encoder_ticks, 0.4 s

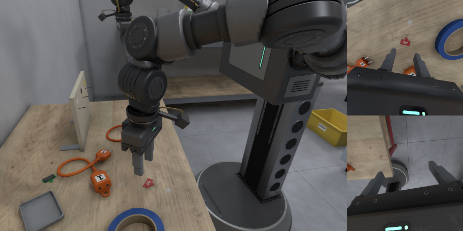R joints 128 39 -118 99 -84 28 144, 519 -336 198, 0 0 -100, 0 -100 0, 110. L joints 114 26 -126 88 -64 22 111, 589 259 71, 1 -2 -100, 65 76 -1, 44. Torso joints 576. Base. Camera 680 664 440, -32 -81 -49, -93 35 4
3509,2497,705,3176,1095,2368,3686,110,3344,2342,618,3050,1315,2302,3307,44,576,0,0,2048

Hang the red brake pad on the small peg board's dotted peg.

3510,2496,705,3175,1094,2368,3686,110,3345,2341,617,3058,1303,2298,3303,44,575,0,0,2048
